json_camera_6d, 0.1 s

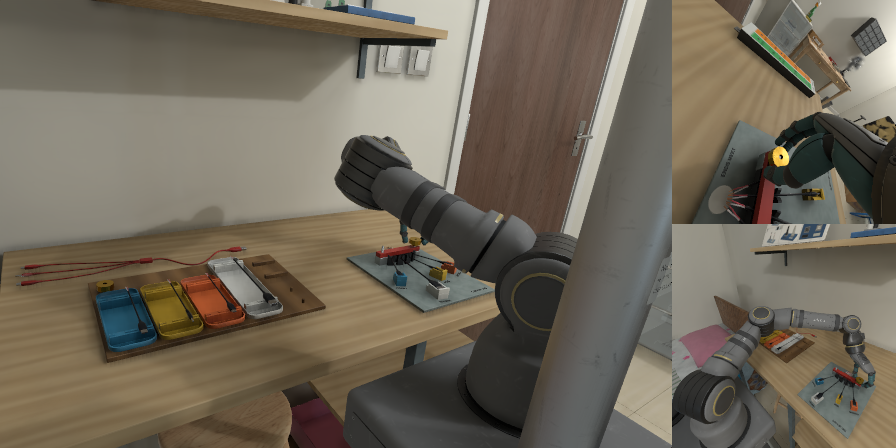R 180 34 1022, -10 94 33, 98 3 22, 30, tips 13 18 104, 20 61 106, 6 61 105. Base. Camera 409, 9 -94 -33
{"arm": {"position": [0.180, 0.034, 1.022], "rotation": [-0.192, -0.343, 0.919, 0.976, 0.033, 0.216], "gripper": 0.030, "thumb": [0.013, 0.018, 0.104], "index": [0.020, 0.061, 0.106], "middle": [0.006, 0.061, 0.105]}, "base": [0.000, 0.000, 0.000]}

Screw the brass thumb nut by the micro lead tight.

{"arm": {"position": [0.181, 0.035, 1.021], "rotation": [-0.736, -0.284, 0.615, 0.672, -0.194, 0.715], "gripper": 0.031, "thumb": [0.013, 0.018, 0.104], "index": [0.020, 0.061, 0.106], "middle": [0.006, 0.062, 0.105]}, "base": [0.000, 0.000, 0.000]}
